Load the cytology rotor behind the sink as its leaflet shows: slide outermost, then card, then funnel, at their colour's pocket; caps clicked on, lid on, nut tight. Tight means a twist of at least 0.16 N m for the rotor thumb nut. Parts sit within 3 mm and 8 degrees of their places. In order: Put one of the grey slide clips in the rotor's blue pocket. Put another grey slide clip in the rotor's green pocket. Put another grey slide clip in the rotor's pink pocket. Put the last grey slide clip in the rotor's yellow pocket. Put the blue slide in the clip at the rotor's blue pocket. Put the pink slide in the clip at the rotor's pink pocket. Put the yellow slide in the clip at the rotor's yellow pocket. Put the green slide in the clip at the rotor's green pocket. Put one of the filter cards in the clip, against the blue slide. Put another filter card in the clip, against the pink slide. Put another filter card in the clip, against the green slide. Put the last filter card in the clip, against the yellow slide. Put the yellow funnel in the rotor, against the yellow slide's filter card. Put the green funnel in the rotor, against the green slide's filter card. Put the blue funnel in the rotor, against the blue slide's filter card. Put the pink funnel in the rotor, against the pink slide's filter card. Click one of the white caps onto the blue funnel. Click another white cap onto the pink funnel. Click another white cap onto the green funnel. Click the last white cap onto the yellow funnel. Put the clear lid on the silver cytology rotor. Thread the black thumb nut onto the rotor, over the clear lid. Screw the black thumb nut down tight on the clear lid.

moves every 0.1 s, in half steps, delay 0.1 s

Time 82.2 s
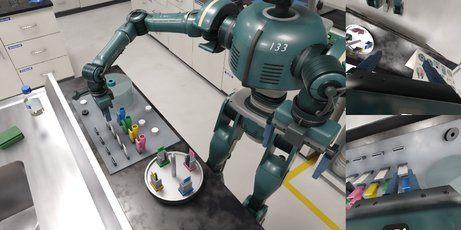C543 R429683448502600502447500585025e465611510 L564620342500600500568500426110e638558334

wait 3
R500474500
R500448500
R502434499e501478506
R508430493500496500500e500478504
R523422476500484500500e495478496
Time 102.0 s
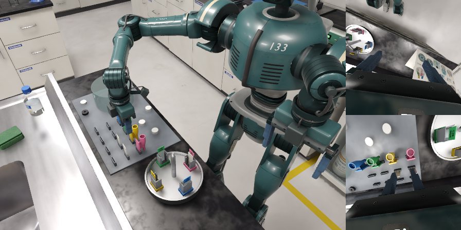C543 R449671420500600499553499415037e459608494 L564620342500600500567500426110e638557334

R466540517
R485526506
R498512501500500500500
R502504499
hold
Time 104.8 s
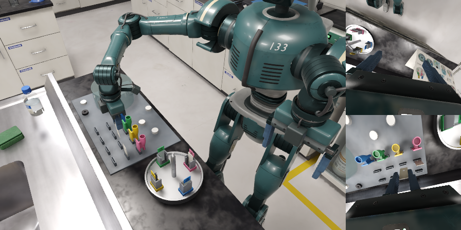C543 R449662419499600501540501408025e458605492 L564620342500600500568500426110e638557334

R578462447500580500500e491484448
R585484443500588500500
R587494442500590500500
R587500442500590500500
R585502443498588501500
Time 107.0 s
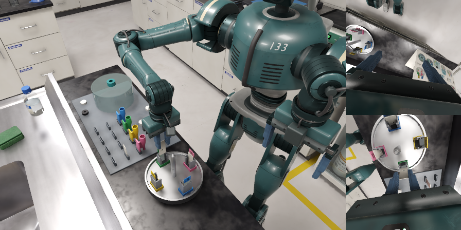C543 R487666395498600500417499444025e459610464 L564620342500600500568500426110e638557334

R497506504
R498508501
R500508500
R500508500
R500508500
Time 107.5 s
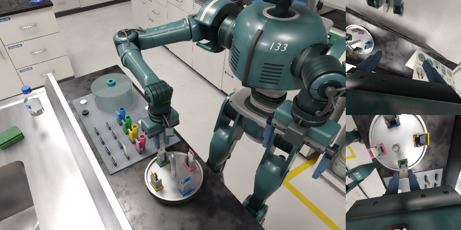C543 R487668396498600501417499444025e459610464 L564620342500600500568500426110e638557334

R500508500
R502510499
R502512499
R500512500
R500510500
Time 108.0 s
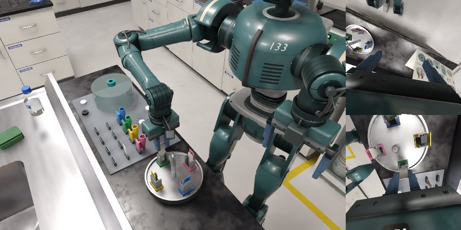C543 R487671396498600501417499444025e459612464 L564620342500600500568500426110e638557334

R500510500
R500512500
R500512500
R500510500
R500510500
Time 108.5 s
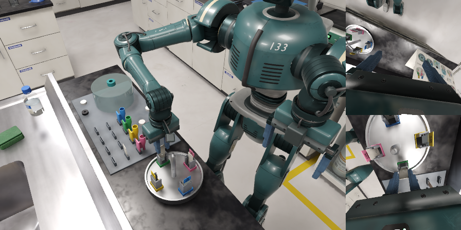C543 R487674396498600501417499444025e459613464 L564620342500600500568500426110e638557334

R500512500
R500512500
R499510498
R499510498
R500512500
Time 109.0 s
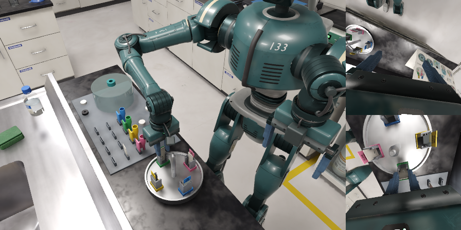C543 R487677395498600501417499444025e459614464 L564620342500600500568500426110e638557334

R500512500
R500510500
R500506500
hold
hold
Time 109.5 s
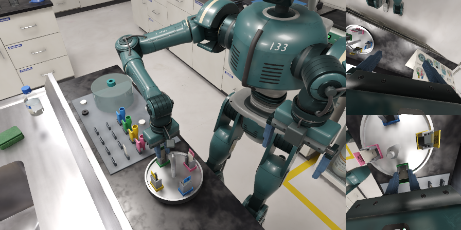C543 R487679395498600501417499444025e460615464 L564620342500600500568500426110e638557334

R500500500500500500515
R500500500500500500508
hold
hold
R500490500
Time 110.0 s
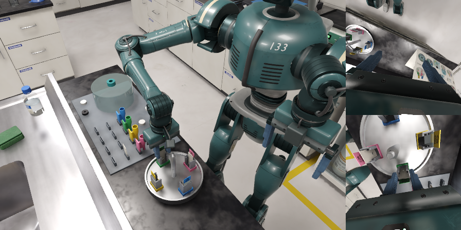C543 R487679395498600501417499444033e460615464 L564620342500600500568500426110e638557334

R500468500
R497452502500496500500
R493450504500492500500
R483462507500478500504
R466482512500454500500
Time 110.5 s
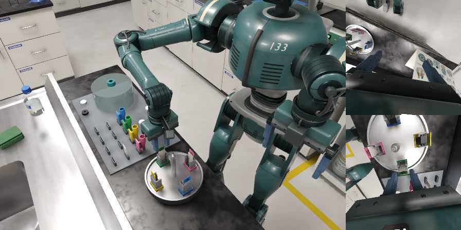C543 R485668396498600501422499437037e459610466 L564620342500600500568500426110e638557334

R449496519500434500500
R437502523502420499500
R431500525502412499500
R429500525499408498500
R432502526499408498500
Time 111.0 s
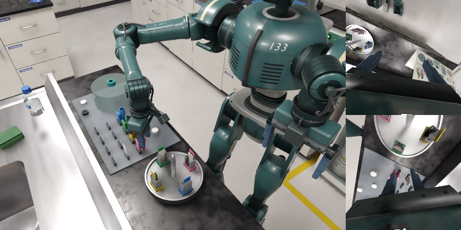C543 R468668403498600500487500401037e457608477 L564620342500600500568500426110e638557334

R434508525501410497500e499490528
R439518522501418497500
R455534518499438498500
R470542512500460500500
R485534506500480500500
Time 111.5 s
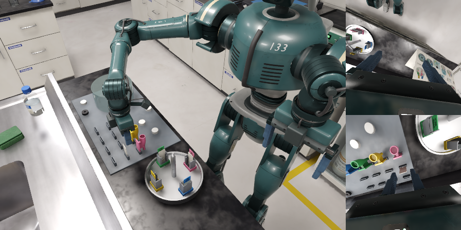C543 R453675408500600500550500413037e458609482 L564620342500600500568500426110e638558334

R497520502
hold
R500502500501500502500
hold
hold
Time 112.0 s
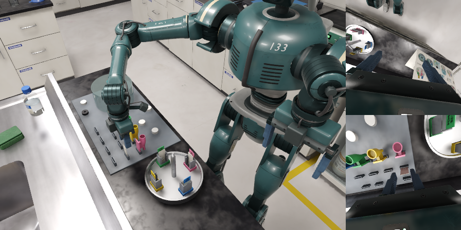C543 R453677408500600500553500415037e458610482 L564620342500600500568500426110e638558334

hold
R501506497
R500512496500498500500
R501520497
R500524500
R500520500
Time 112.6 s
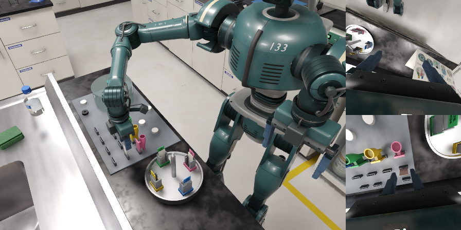C543 R453680408500600500553501415037e458612481 L564620342500600500568500426110e638558334

R500512500
R500506500
hold
hold
R500500500500500500463
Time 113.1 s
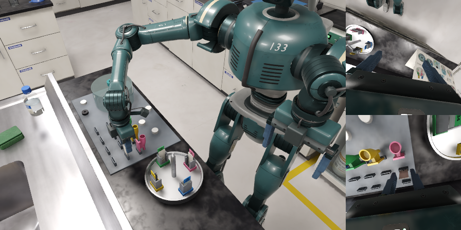C543 R453683408500600500553500415037e458612481 L564620342500600500568500426110e638558334

hold
hold
hold
hold
hold
R500474500
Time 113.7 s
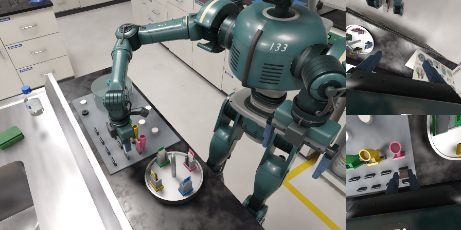C543 R453683408500600500553500415025e458612481 L564620342500600500568500426110e638558334

R500448500
R503440498
R510438490
R526430472
R544424452500498500500
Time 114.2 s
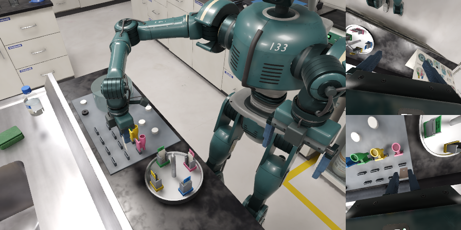C543 R456666405500600500553500415025e457606480 L564620342500600500568500426110e638558334

R563432433
R576450419501498502500e505474415
R582474413501496502500e513480404
R581494416
R570512429
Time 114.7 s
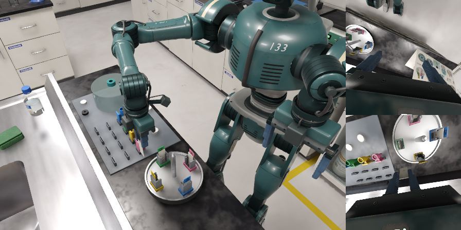C543 R476655383499600501555501417025e460601456 L564620342500600500568500426110e638558334

R554526445497498499500
R532540466
R514546483
R504536495
R502520499
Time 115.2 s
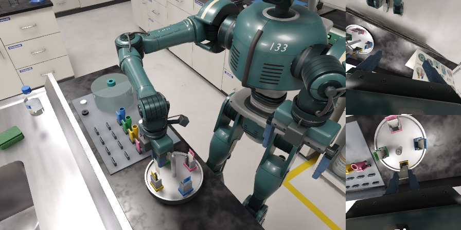C543 R484665375499600500556500417025e464606447 L564620342500600500568500426110e638558334

R500508500
hold
hold
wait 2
R497500499
R494500497
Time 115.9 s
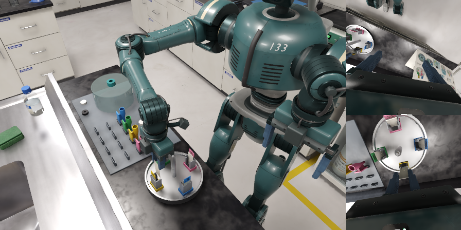C543 R484666375499600500556500417025e464607447 L564620342500600500568500426110e638558334

R490502494499498503500
R490502494
R493502495499500503500
R495504496498500501500
R497508499
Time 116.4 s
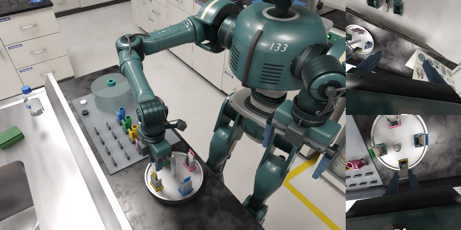C543 R482666373497600499557500418025e464607446 L564620342500600500568500426110e638558334

R498508501
R500508500
R500508500
R501508502
R501510502
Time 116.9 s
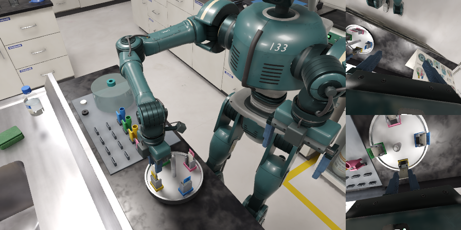C543 R482668374497600499557500418025e464608446 L564620342500600500568500426110e638558334

R500512500
R500512500
R502510499
R500510500
R500510500
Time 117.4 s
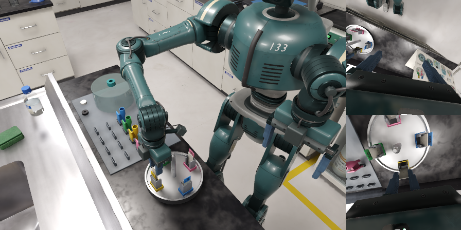C543 R482672374497600499557500418025e464609446 L564620342500600500568500426110e638558334

R500512500
R500512500
R500512500
R500510500
R500510500
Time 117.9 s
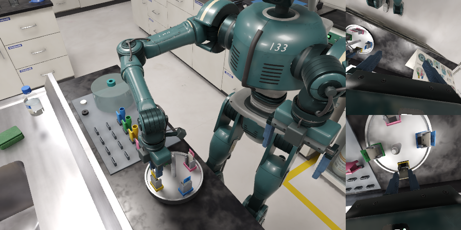C543 R482675374497600499557500418025e464611446 L564620342500600500568500426110e638558334

R500512500
R500512500
R500510500
R500510500
R500510500
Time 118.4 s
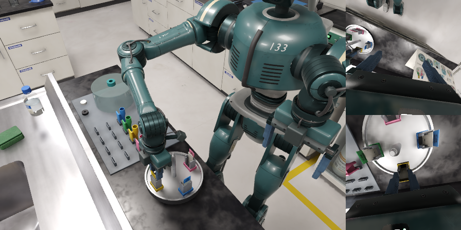C543 R482678374497600499557500418025e465612446 L564620342500600500568500426110e638558334

R499508498
hold
hold
R500500500500500500515
R500500500500500500508
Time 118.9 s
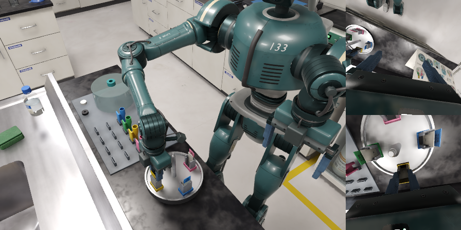C543 R482679373497600499557501418029e465613446 L564620342500600500568500426110e638558334

hold
hold
hold
R500482500
R500458500
R498448505
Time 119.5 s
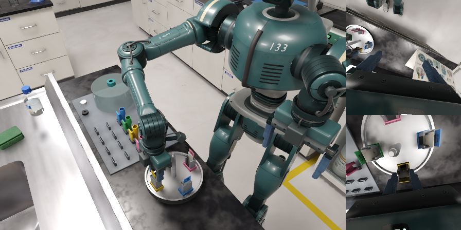C543 R482676373497600499557500418033e464611446 L564620342500600500568500426110e638558334

R493454513500500500504
R484472537
R472488566500502500500
R461498595502504499500
R453500613
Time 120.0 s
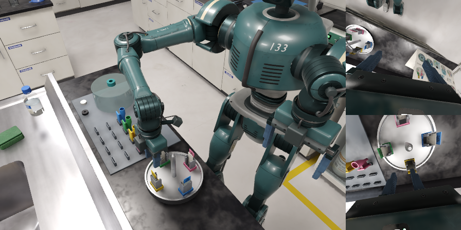C543 R477667384497600498556500417037e459607461 L564620342500600500568500426110e638558334

R450502619501502497500
R449502622501504497500
R451504619503504496500
R454508615
R461520595502502499500
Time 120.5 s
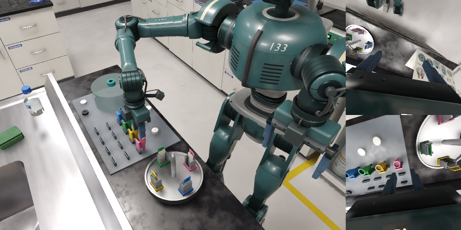C543 R464668417499600499553499415037e459606495 L564620342500600500568500426110e638558334

R472534566502502499500e517498559
R484534537
R492524514
R499514503
hold
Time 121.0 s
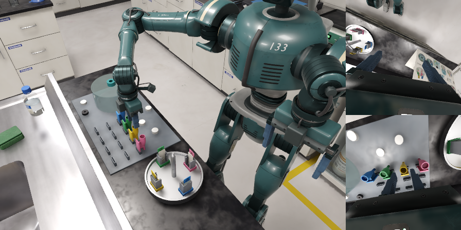C543 R458675430500600500553500415037e462607503 L564620342500600500568500426110e638557334

R500500500
hold
hold
R502508499
R504516500499502503500
R503524501
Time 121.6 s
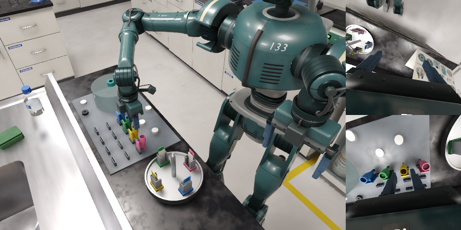C543 R459677430499600500552500415037e462607503 L564620342500600500568500426110e638557334

R501528502
R500524500
R502516499
R499508498
hold
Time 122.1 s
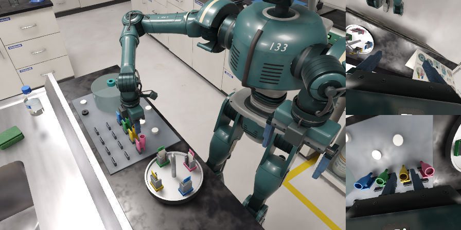C543 R459683430499600500552500415037e462609503 L564620342500600500568500426110e638557334

R500500500
R500500500500500500463
hold
hold
hold
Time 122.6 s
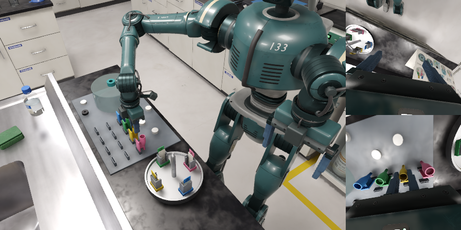C543 R459683430499600500552500415021e462609503 L564620342500600500568500426110e638557334

hold
hold
R500476500
R500454500
R502440499
R504434495
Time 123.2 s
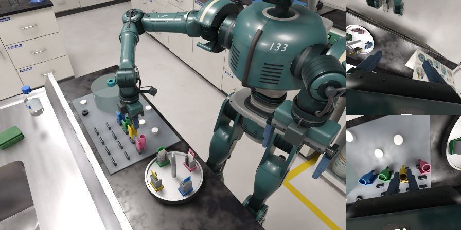C543 R459674430499600499552500415021e462607504 L564620342500600500568500426110e638557334

R512426477
R524424457500498500500
R539434430e479476429
R551450410500498500500e478478402
R557472397e482490386
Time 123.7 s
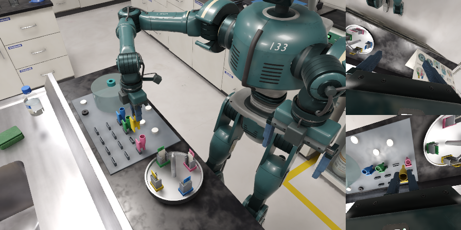C543 R468656415499600499553500415021e458601489 L564620342500600500568500426110e638557334

R560492394500496500500e494498382
R562500393e504498379
R559504396498498501500
R555516405498498501500
R548530418
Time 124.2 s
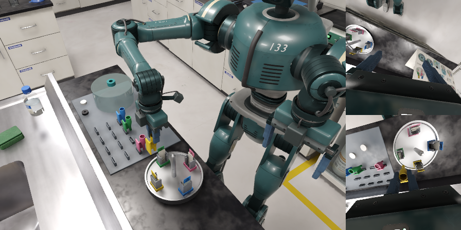C543 R484656386498600500555501417021e460601457 L564620342500600500568500426110e638558334

R531544444497498499500
R515548469
R505538488
R501522497
R500510500500500500500
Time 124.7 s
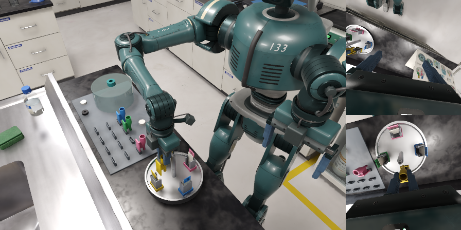C543 R489666378499600499556500417021e463606448 L564620342500600500568500426110e638558334

hold
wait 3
R497500499
R494500497
R491500496502502499500
R491502496
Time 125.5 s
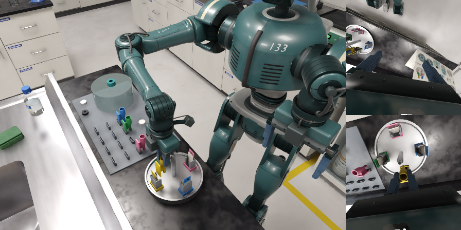C543 R488666377499600499556500417021e463606448 L564620342500600500568500426110e638558334

R491504496
R495506496
R499506498
R500506500
R500508500
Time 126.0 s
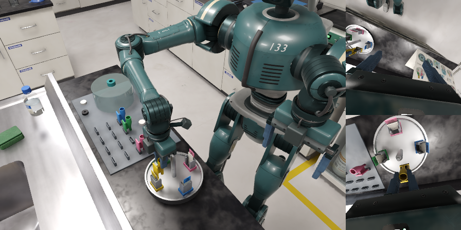C543 R486667376499600500555500417021e463607447 L564620342500600500568500426110e638558334

R500508500
R500508500
R500510500
R500510500
R500510500
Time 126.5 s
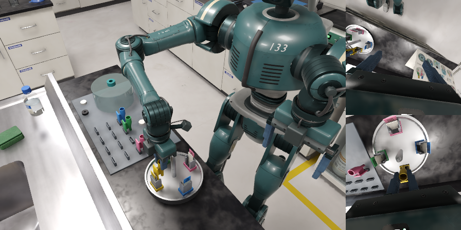C543 R486670376499600500555500417021e463608447 L564620342500600500568500426110e638558334

R500512500
R500512500
R500510500
R500510500
R500512500
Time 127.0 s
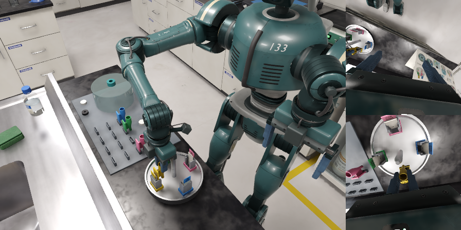C543 R486673376499600500555500417021e464610447 L564620342500600500568500426110e638558334

R500512500
R500512500
R500512500
R500510500
R500510500
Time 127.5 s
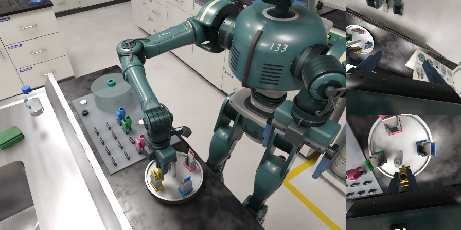C543 R486676376499600500555501417021e464611447 L564620342500600500568500426110e638558334

R499510498
R499512498
R498510501
R498506501
hold
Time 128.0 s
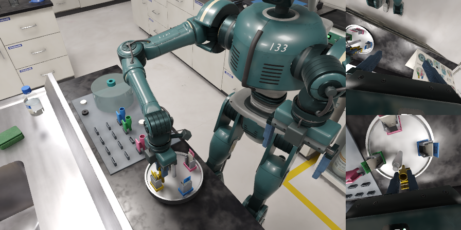C543 R486679376499600500555501417021e464613447 L564620342500600500568500426110e638558334

R499502498
hold
hold
hold
hold
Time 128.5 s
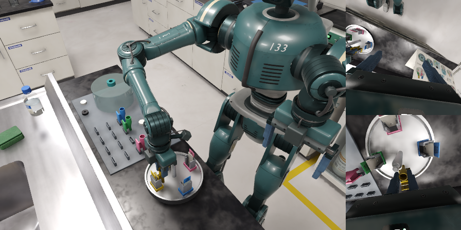C543 R486679376499600500555501417021e464613447 L564620342500600500568500426110e638558334

R500500500498500501515
R500500500500500500510
hold
R500500500
hold
R500488500
